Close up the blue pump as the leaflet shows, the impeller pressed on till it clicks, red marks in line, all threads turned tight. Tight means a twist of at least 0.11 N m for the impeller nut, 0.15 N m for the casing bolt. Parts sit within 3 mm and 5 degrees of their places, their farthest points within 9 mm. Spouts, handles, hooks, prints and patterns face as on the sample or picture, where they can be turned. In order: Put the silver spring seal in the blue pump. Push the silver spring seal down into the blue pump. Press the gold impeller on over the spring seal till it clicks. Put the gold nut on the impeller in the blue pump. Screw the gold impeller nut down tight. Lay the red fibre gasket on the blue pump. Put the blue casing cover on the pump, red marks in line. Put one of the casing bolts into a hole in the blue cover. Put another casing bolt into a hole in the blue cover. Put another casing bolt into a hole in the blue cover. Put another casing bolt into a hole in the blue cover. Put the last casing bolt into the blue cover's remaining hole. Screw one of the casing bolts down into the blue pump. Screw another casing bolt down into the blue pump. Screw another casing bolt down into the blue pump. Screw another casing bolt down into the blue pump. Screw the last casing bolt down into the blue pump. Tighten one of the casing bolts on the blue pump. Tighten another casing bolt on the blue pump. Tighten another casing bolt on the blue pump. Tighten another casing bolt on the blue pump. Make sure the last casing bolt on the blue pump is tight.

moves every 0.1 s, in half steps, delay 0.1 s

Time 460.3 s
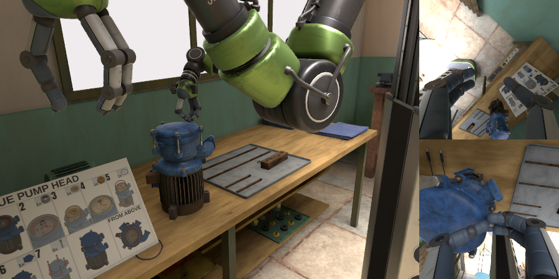C518 R474569522499599490557509582000t500492629i512506630m488512632e563527507 L461513333500600500403500526050t500534645i512467647m488467646e529519360

Rt500505497i500498499
Rm500493496
hold
Rt500506496i500498499m500492496
hold
Rt500507496m500490496
hold
Rt500508495i500498499m500490495
hold
Rt500509494i500497498m500488494
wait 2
Rt500510493i500497498m500487493
hold
Rt500511492i500497498m500486493
hold
Rt500512491i500496497m500485492
hold
Rt500513490
hold
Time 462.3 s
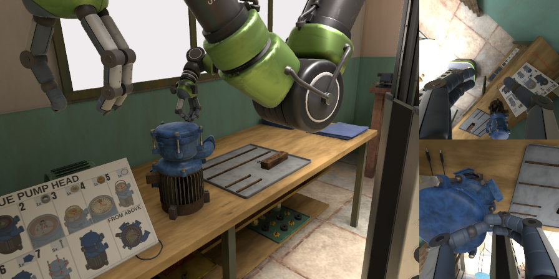C518 R474569521499599490557509582000t500492629i512501627m488512632e563527507 L460513333500600500403500526050t500534645i512467647m488467646e529519360

Rt500514490i500496497m500484491
R502500501500504500500
R502500501500512500500t500515489i500495497m500483491
R502500501500518500500
R503500502500522500500t500516488i500494496m500482490
R503500502500522500500
R503500502500524500500t500517487m500481488
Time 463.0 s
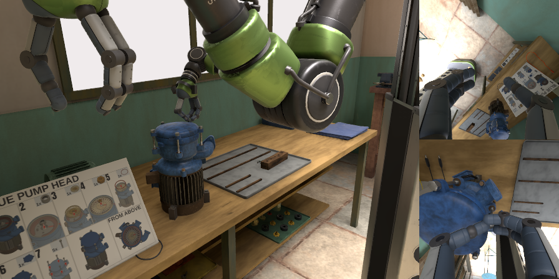C518 R474569522498599490566509575000t500493629i512500627m488513632e565528506 L461513333500600500403500526050t500534645i512467647m488467646e529519360

R503500502499524502500
R503500502499524502500t500517486i500493495m500480488
R503500502499520502500
hold
Rt500519485m500478487
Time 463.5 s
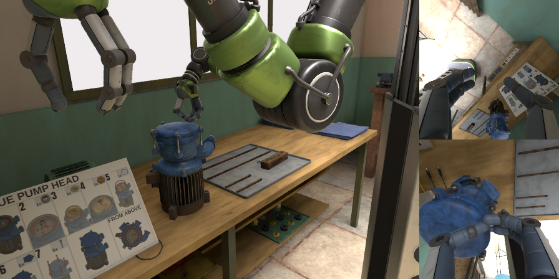C518 R474569522496599490575509565000t500492629i512499627m488513632e568529504 L461513333500600500403500526050t500534645i512467647m488467646e529519360

hold
R502500501500502500500
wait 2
R502500501500496500500t500514489i500495496m500483490
R502500501500490500500t500505497i500498499m500494498
Rt500499500i500501500m500501500
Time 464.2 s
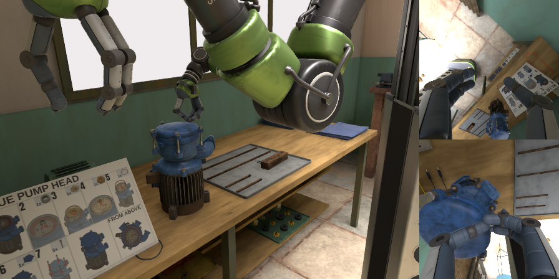C518 R474569522497599490574509566000t500492629i512500627m488513632e567528505 L461513333500600500403500526050t500534645i512467647m488467646e529519360

Rt500498500i500502500m500502500
Rt500496500i500503500m500504500
Rt500495500i500504500m500505500
Rt500492500i500513501m500506499
R502496501i500513502m500502499
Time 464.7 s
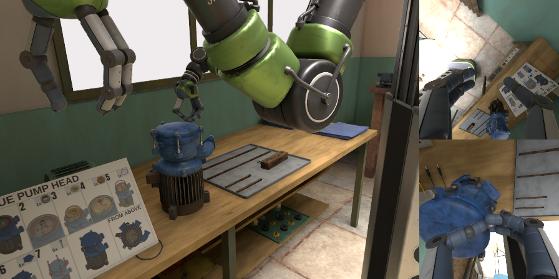C518 R474569522497599490573509568008t500487629i512505628m488517632e567528505 L460513333500600500403500526050t500534645i512467647m488467646e529519360

R502492501i500511502m500500499
R502486501i500506502
R503478502t500499501
R504474500m500499500
Ri500501501
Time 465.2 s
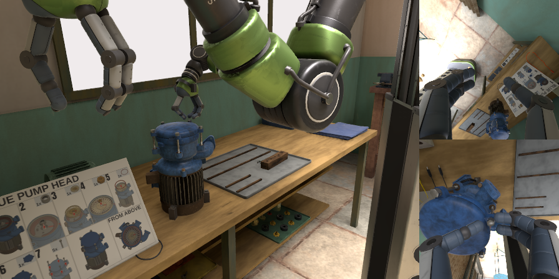C518 R474566522497599490573509568018t500482630i512516630m488518631e567528505 L460513333500600500403500526050t500534645i512467647m488467646e529519360

R502488501
hold
R502498501
hold
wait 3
Lt500506502i500494502m500494502
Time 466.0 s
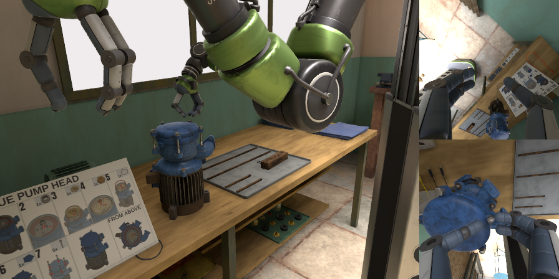C518 R474565522497599490573509568018t500482630i512517631m488517631e566528505 L460513333500600500403500526050t500534645i512467647m488467646e529519360

Lt500519504i500481503m500481504
Lt500530502i500472502m500469502
Lt500534498i500466498m500469499
Li500475497m500476497
Lt500513497m500486497
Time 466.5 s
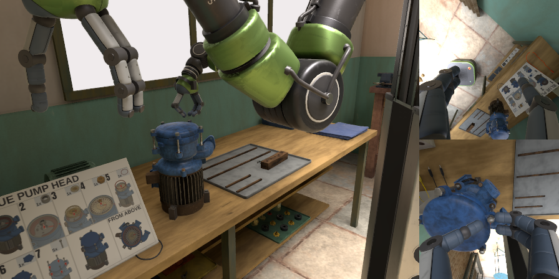C518 R474565522497599490573509568018t500482630i512517631m488517631e566528505 L460513333500600500403500526122t500570647i512431648m488433648e529519360

hold
hold
R502480501 L504502517500502500500t500496500i500504500m500503500
R503458502 L506508536500504500500t500488500i500512500m500512500
R503424507500502500500 L507516568500510500500t500488500
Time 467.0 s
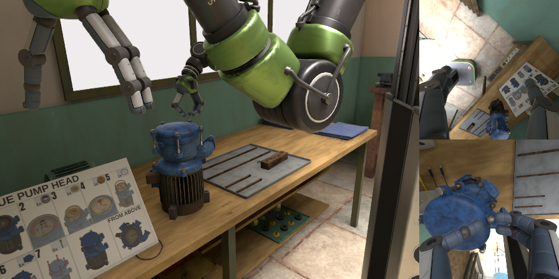C518 R474563522497599490573509568018t500482630i512517631m488517631e566528505 L461513335500600500404500526122t500570646i512432648m488431647e530519361

R507402519500506500500 L508522592502514501500t500489499i500510499m500510499
R513400551501514498500 L508528611502520501500t500489499i500510499m500510499
R524410583504526498500 L511530622502524501500t500489500i500510500m500511500
R532422607505534496500 L510532627502528501500t500488500i500511500m500512500
R540430617506540494500 L512532628501530503500t500487497i500512499m500512499
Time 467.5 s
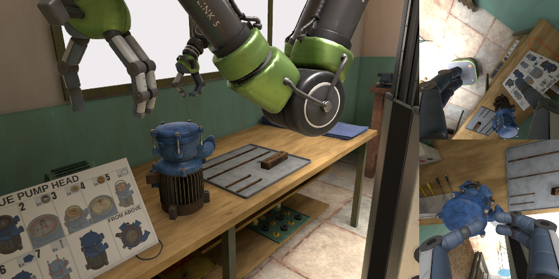C518 R477544533497600492581507559018t500482630i512517631m488517631e562526510 L462519357500600501408499539087t500552645i512448647m488448647e535524371

R546432618506542494500 L512532628502534504500t500488493i500511496m500512495
R552432617506542494500 L512534628503536502500t500487487i500512490m500512489
R558432614505542496500 L512534628503536502500t500488487i500513485m500513485
R563432610505544496500 L510534627503538502500t500489491i500511488m500511489
R571434606505544496500 L510534627503538502500t500489495i500510493m500510494
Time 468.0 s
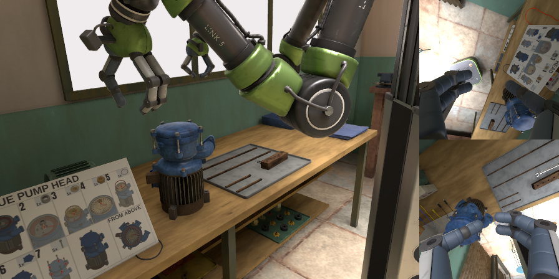C518 R487531557498600496595503532018t500482630i512517631m488517631e560523519 L463526383498600502421497561047t500532631i512468633m488469633e543528381

R576434601505546496500 L510534627502540504500t500490498i500510497m500510498
R580434595505546496500 L510534627502542504500t500488499i500512499m500513499
R581436589504546498500 L510534627502542504500t500497499i500502499m500502499
R576444575504540498500 L510534627502542504500t500491495i500507497m500507497
R566452560501534498500 L510534627502542504500t500497500i500505500m500504500
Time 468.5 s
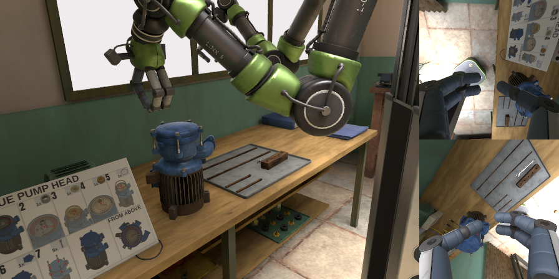C518 R502518577499600499600501501018t500482630i512517631m488517631e562520529 L465533410497600503442495581024t500520628i512479630m488479630e547529387

R549464542501524498500 L512534625503542502500i500504501m500504501
R534474528501518498500 L509534626502540504500t500502502i500500501m500500501
R520486513 L510534624502540504500t500493497i500505498m500505498
R511492505 L510534627504538505500t500500501i500500501m500501500
L512534625504538505500t500495498i500504499m500504499
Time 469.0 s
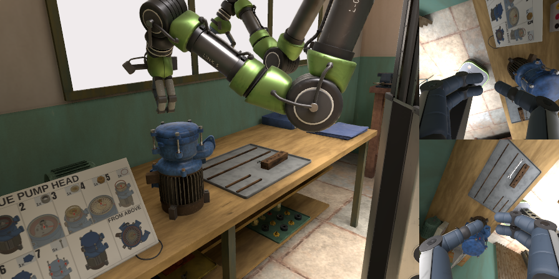C518 R509513583500600499599500488018t500482630i512517631m488517631e563519533 L466541437496600505468494594012t500514627i512485629m488485629e546529393

L512534625502536504500t500503502i500499501m500499501
R502498497 L510534624502534504500
L510532624502532504500i500499501
L510534624502530504500
L510536620502528504500
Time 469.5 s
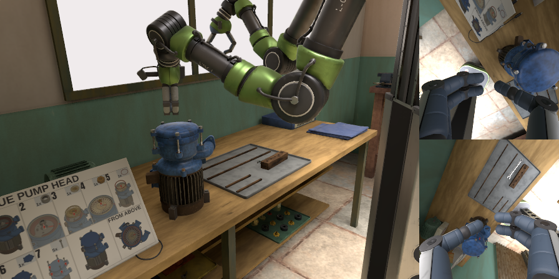C518 R509513583500600499599500488018t500482630i512517631m488517631e563519533 L468548463495600507492493599016t500517629i512484631m488485630e542526402

L510546608502526504500
L509554591502522504500
L507562561501516503500
L504564531502510501500
L503556511
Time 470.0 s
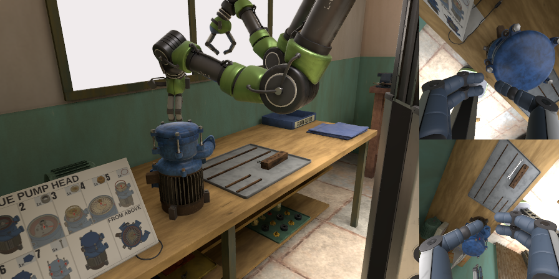C518 R509513583500600499599500488018t500482630i512517631m488517631e563519533 L469560481495600508506493600016t500517629i512484631m488484630e539524408

L502542501
L502524497
L502512497
hold
hold
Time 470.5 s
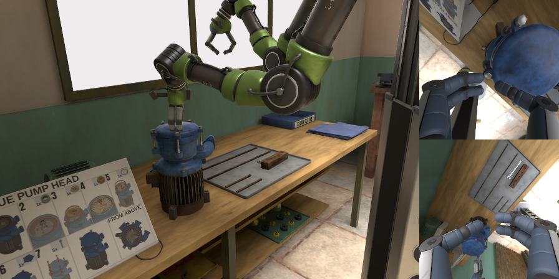C518 R509513583500600499599500488018t500482630i512517631m488517631e563519533 L469565481495600508507492599016t500517629i512484631m488484630e540524408

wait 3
L500498496
R500496493 L501498494
hold
L500498496
R503498495
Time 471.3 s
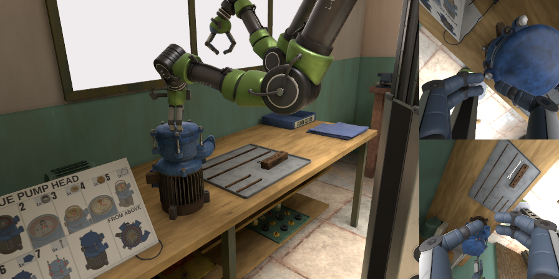C518 R509513583500600499599500488018t500482630i512517631m488517631e563519533 L469565481495599508507492599016t500517629i512484631m488484630e540524408

hold
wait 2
L504508498
L504518500
L504522500
L503520499
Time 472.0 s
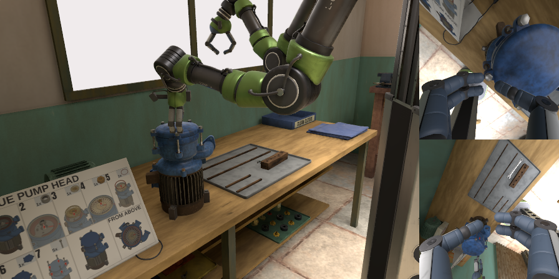C518 R509513583500600499599500488018t500482630i512517631m488517631e563519533 L469568481495599508507492599016t500517629i512484631m488484630e540524408

hold
hold
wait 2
Lt500495500i500505500m500505500
hold
Li500505500
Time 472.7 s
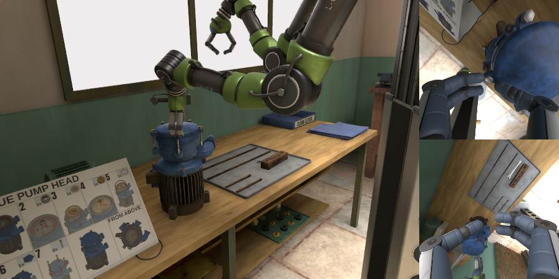C518 R509513583500600499599500488018t500482630i512517631m488517631e563519533 L469569481495599508507492599012t500515629i512486631m488486630e540525408

Lt500495500i500505500m500505500
Lt500495500i500500499m500505500
Lt500495500i500500499
Lt500501500m500505500
Lt500497498i500505498m500501499
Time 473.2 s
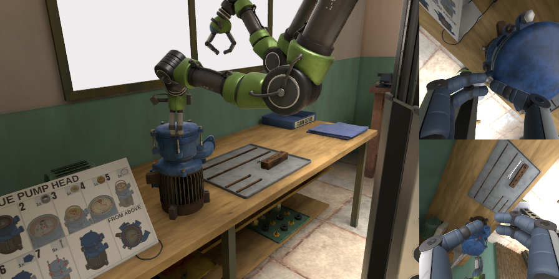C518 R509513583500600499599500488018t500482630i512517631m488517631e563519533 L469569481495599509507492599002t500509630i512487631m488493630e540525408

hold
L502500497m500500499
hold
Lt500497499i500505498
hold
Lt500496498i500506498m500501500
hold
Lt500495497i500507497m500502499
hold
Lt500494496i500508496m500502498
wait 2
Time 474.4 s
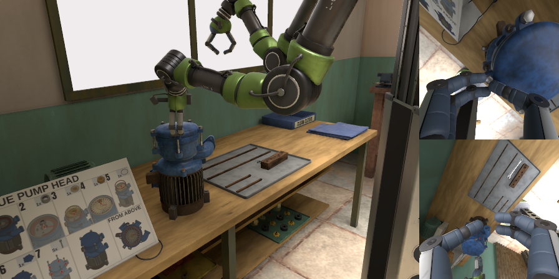C518 R509513583500600499599500488018t500482630i512517631m488517631e563519533 L469569481495599508507492599000t500508628i512487631m488498627e540525408

Lt500493495i500510495m500502499
hold
Lt500492495m500503499
hold
Lt500491494i500511495
hold
Lt500490493i500512494m500503498
hold
Lt500489492i500513493m500503498
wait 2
L500500496500508500500t500487491i500514492m500504497
L500500496500518500500
L500500496500526500500
L500500496500530500500t500486490i500516491m500505497
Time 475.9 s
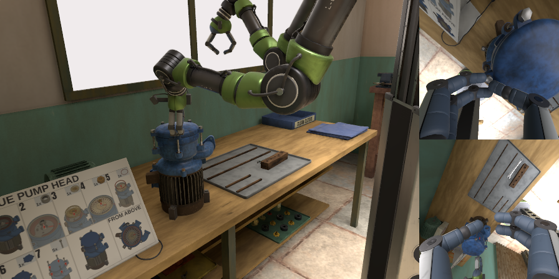C518 R509513583500600499599500488018t500482630i512517631m488517631e563519533 L469569481495600509515492599000t500508628i512487631m488499627e539524408

L500500496500530500500
L500500496500532500500
L500502496500532500500t500485489i500517491
L500502496500532500500t500484488i500517490m500506496
L500502496500530500500
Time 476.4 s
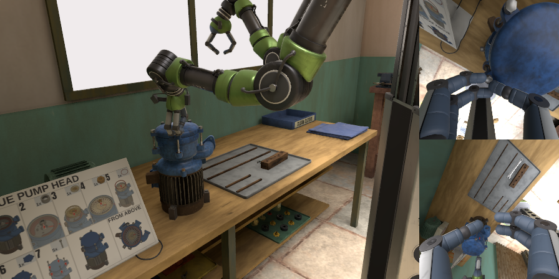C518 R509513583500600499599500488018t500482630i512517631m488517631e563519533 L469569481497600509536492593000t500508628i512487631m488500627e535522410

L500502496500530500500i500518490
L500502496500530500500t500483487i500519489m500506495
L500502496501530498500
L499502494501532498500
L499502494500532500500t500482486i500520488m500507495
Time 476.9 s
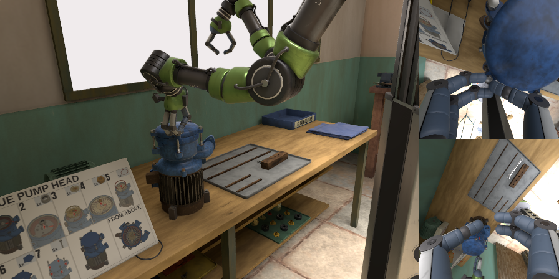C518 R509513583500600499599500488018t500482630i512517631m488517631e563519533 L469569480499600510555492583000t500507628i512487631m488500627e532520412

L499502497500532500500
L499502497500530500500
L499502497500530500500
L498502496500532500500
L498502496500532500500
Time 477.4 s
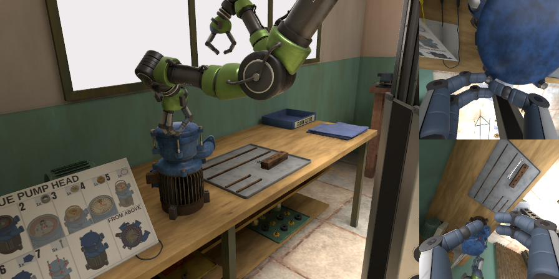C518 R509513583500600499599500488018t500482630i512517631m488517631e563519533 L469569480501600510571492570000t500507628i512487631m488501627e528517414

L498502496500532500500
L498502496500530500500
L498502496500530500500
L499502497500526500500
L499502497500520500500
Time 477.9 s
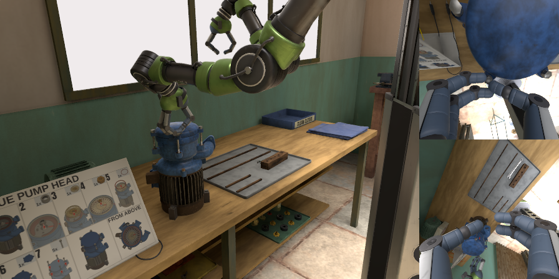C518 R509513583500600499599500488018t500482630i512517631m488517631e563519533 L469569480503600509584492553000t500507628i512487631m488501627e524513417

L499502497500514500500
L499502497500512500500
L499502497500512500500
L499502497500510500500
L499502497500508500500
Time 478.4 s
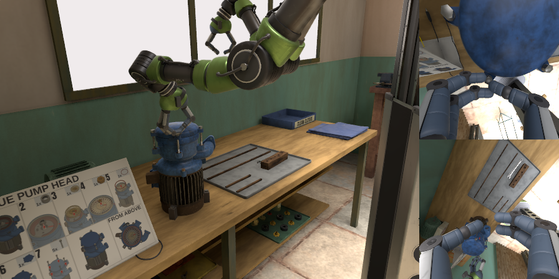C518 R509513583500600499599500488018t500482630i512517631m488517631e563519533 L469569480504600509589492546000t500508628i512487632m488501627e522512418

hold
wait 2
L501498498500500500500
Li500521487
hold
hold
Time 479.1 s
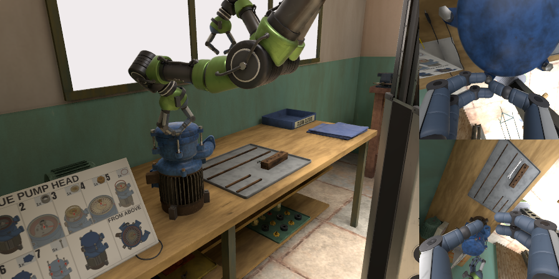C518 R509513583500600499599500488018t500482630i512517631m488517631e563519533 L469569480504600509589492545000t500507628i512487632m488501627e522512418

L502498497500500500500
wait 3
Lt500483487i500520487
L501500498500496500500t500492495i500511495m500503498
L499502497500492500500t500501500i500501500m500499500
Lt500503500i500498500m500497500
Lt500504500i500496500m500496500
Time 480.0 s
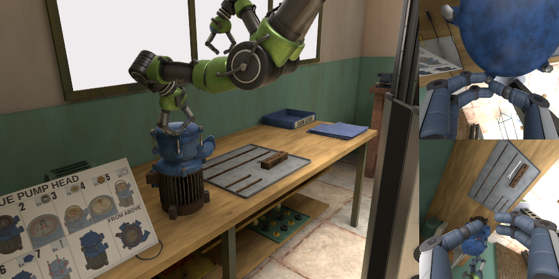C518 R509513583500600499599500488018t500482630i512517631m488517631e563519533 L468569480504600509587492548000t500509628i512487632m488500627e523512418

Lt500505500i500495500m500496500
Lt500509501i500493500m500487502
L502498497t500510501i500497499m500487502
L504494498t500506501i500500499m500489502
L504490498t500502501m500494502
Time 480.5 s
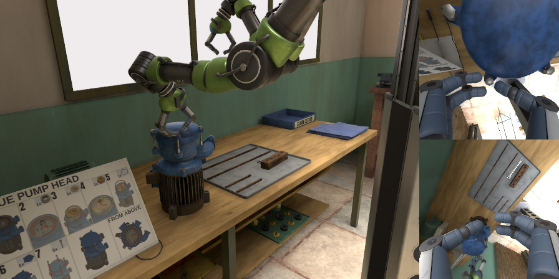C518 R509513583500600499599500488018t500482630i512517631m488517631e563519533 L468569480504600509587492548019t500519629i512481631m488486629e523512418

L504486498t500499501
L502478497t500499500
L501474498t500499500
hold
L502488497
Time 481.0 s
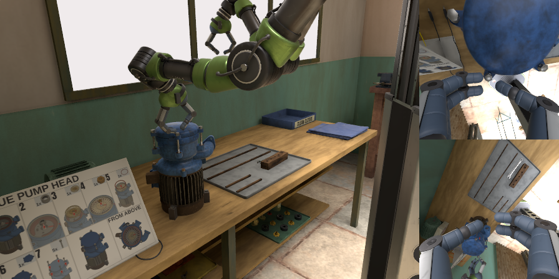C518 R509513583500600499599500488018t500482630i512517631m488517631e563519533 L468566480504600509587492548018t500518629i512482631m488484630e523512418

hold
hold
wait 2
L503484499503498502500t500498499i500501499m500501500
L506470501504496505500t500496498i500503498m500502499
L518468513499486506500t500499499i500501499m500501500
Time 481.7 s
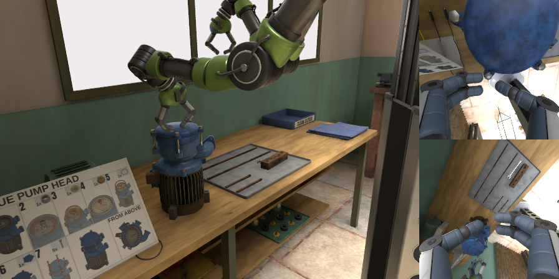C518 R509513583500600499599500488018t500482630i512517631m488517631e563519533 L468564480503599510587492549017t500517629i512483630m488484630e524513417

L532476525489476507500t500501501i500501501m500500501
L540486534485466509500i500500501m500499501
L543492536484460511500t500501501
L542496535486458515500
L541498533486458515500
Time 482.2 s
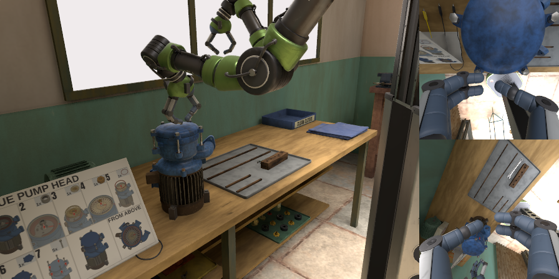C518 R509513583500600499599500488018t500482630i512517631m488517631e563519533 L474560486496600502576502565016t500517629i512484631m488484631e531517419

L539498532489458517500
L539498532489458517500
L543500534490458520500
L542500535492460521500
L540510534494466517500
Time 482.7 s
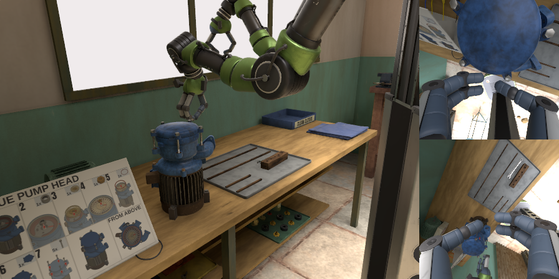C518 R509513583500600499599500488018t500482630i512517631m488517631e563519533 L482560493485598490552517584016t500517629i512484631m488484631e540520421

L534518528496474514500
L523526517
L513528506
L506520499
hold
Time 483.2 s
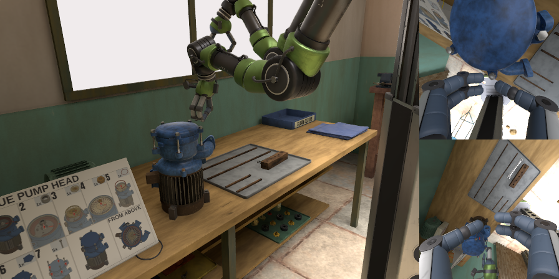C518 R509513583500600499599500488018t500482630i512517631m488517631e563519533 L487565497480597484538522590016t500517629i512484631m488484631e543521422

hold
hold
hold
L503508499500498500500
L502518501
L503522499
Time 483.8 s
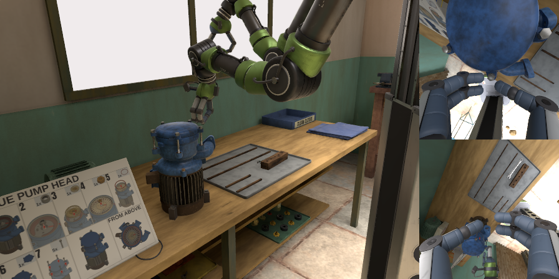C518 R509513583500600499599500488018t500482630i512517631m488517631e563519533 L487566497480597484538522590016t500517629i512484631m488484631e544521422

L503520499
hold
hold
hold
hold
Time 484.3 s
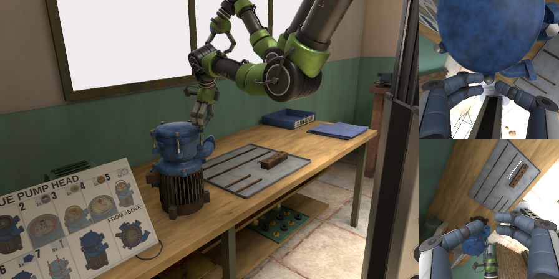C518 R509513583500600499599500488018t500482630i512517631m488517631e563519533 L487570498480597484537522590016t500517629i512484631m488484631e544521421

Lt500495500i500505500m500505500
hold
Lt500495500i500505500m500505500
Lt500495500i500502500m500505500
Lt500495500i500500499m500505500
L501500498t500495500m500505500
